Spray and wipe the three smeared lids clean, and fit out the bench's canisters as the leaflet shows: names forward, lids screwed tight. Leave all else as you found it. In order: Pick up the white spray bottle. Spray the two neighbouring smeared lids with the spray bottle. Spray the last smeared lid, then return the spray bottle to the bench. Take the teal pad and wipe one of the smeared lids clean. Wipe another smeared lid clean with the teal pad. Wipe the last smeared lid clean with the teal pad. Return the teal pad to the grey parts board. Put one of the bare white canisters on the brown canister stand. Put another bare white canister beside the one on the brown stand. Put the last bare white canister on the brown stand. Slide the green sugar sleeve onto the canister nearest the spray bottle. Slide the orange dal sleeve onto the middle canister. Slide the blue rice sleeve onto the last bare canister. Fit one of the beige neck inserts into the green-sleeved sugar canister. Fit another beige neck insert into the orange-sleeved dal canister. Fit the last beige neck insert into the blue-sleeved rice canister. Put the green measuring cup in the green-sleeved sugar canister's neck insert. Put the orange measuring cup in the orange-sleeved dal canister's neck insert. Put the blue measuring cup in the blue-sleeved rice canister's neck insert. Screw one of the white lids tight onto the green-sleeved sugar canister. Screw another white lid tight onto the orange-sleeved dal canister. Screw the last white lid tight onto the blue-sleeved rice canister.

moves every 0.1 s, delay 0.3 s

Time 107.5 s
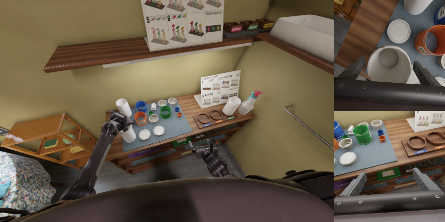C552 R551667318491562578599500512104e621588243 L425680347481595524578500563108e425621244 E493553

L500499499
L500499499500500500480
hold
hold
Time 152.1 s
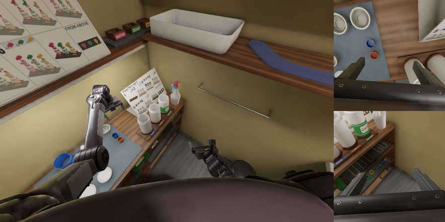C552 R551667317491562578599500512104e623588242 L413659364500600500578500563108e436608281 E493553

B467513544
B476509532
B486506519
hold
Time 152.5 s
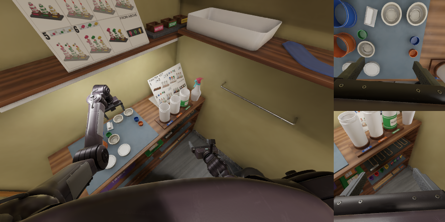C552 R551667318491562578599500511104e623588244 L413659365501600500578499563108e435608281 E493553

hold
hold
hold
hold
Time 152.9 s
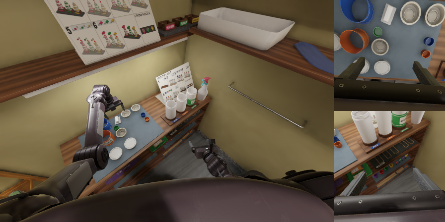C552 R551667318491562578599500511104e621588244 L413659365500600500578500563108e433607278 E493553

R499498495
hold
hold
hold
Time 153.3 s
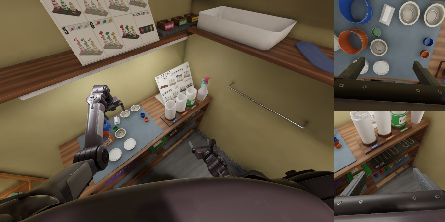C553 R551667317491562578599500512104e621588242 L413659364500600500578500563108e432608276 E493553

L484503495500494500500
L468508489500488500500
R499499497 L460516483500484500500
L459524479500482500500
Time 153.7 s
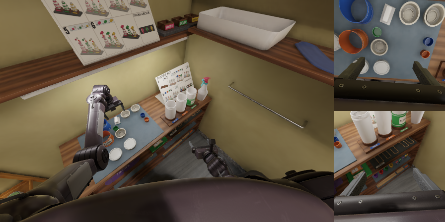C552 R551667317491562578599500512104e621588243 L412659364500600500577500564108e432608276 E493553

L462530475500481500500
L468533472500481500500
L474536470500482501500
L478536469501482501500
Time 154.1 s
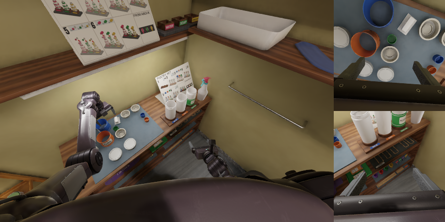C552 R551667317491562578599500512104e621588243 L395667357500600499559500581108e427609273 E493553

L484532472501484500500
L490525477500488500500
L495514487500493501500
hold
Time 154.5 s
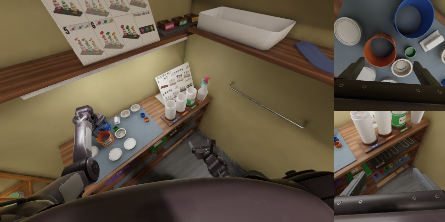C552 R551667317491562578599500512104e621588243 L384683344500600500534500594108e425613265 E493553

L500499500500500500500
hold
hold
hold
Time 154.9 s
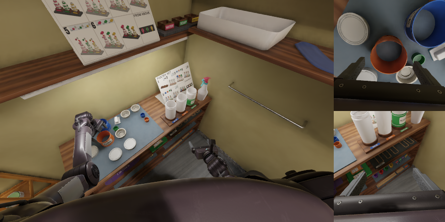C552 R551667317491562578599500512104e621588243 L382689340500600500526500597108e425615262 E493553

hold
L501499499
L502499499
hold
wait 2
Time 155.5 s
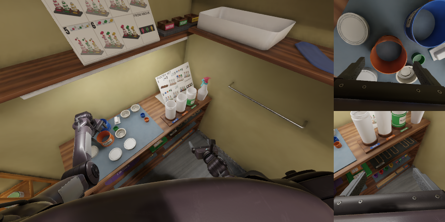C552 R551667317491562578599500512104e621588243 L382689340500600500526500597108e425615262 E493553

L500508498
L500516498
L500518498
L500516499
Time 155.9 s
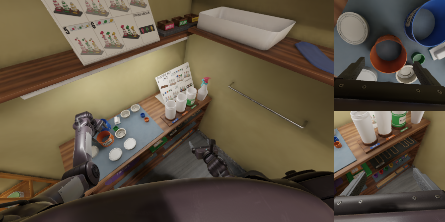C552 R551667317491562578599500512104e621588243 L382689340500600500526500597108e425615262 E493553

L500510499
R500499499
hold
L501499498500500500487
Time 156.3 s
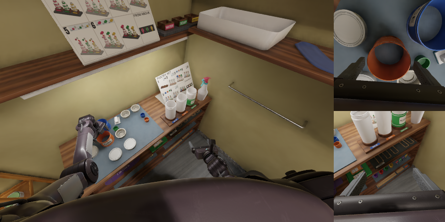C552 R551667317491562578599500512104e621588243 L382697340500600500526500597108e424614264 E493553

hold
hold
hold
hold
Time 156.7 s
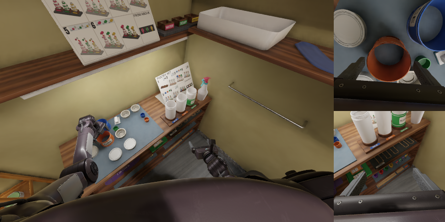C552 R551667317491562578599500512104e621588243 L382697340500600500526500597108e424613264 E493553

L500499499
hold
hold
L500484499501500500497
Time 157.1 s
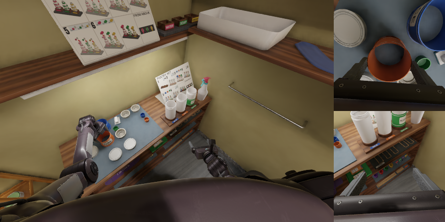C552 R551667317491562578599500512104e621588243 L382697340500600500526500597095e424613264 E493553

L501468498502499501500
L505459495506496503500
L509456492510493505500
L514453489512492506500
L517451489512492505500
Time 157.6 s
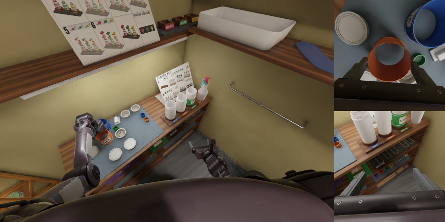C552 R551667317491562578599500512104e621588242 L383688339499600503525498597094e426616261 E493553

L519450491511491503500
L520450494509491501500
L522452499506491499500
L524453504504491497500
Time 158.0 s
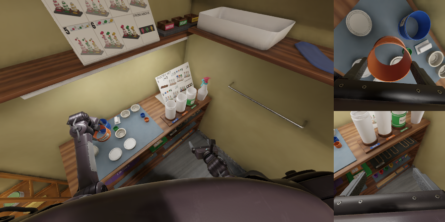C552 R551667317491562578599500512104e621588243 L388667336490598520514482597094e435623247 E493553

L522461510501493496500
L518470515499494496500
L510483511
L503494503499499499500
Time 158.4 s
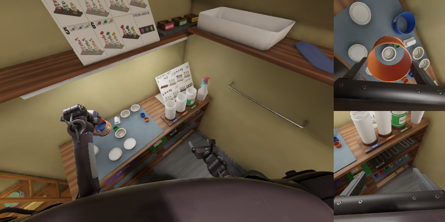C552 R551667317491562578599500512104e621588243 L398647336489596526500473596094e437624242 E493553

hold
hold
hold
hold
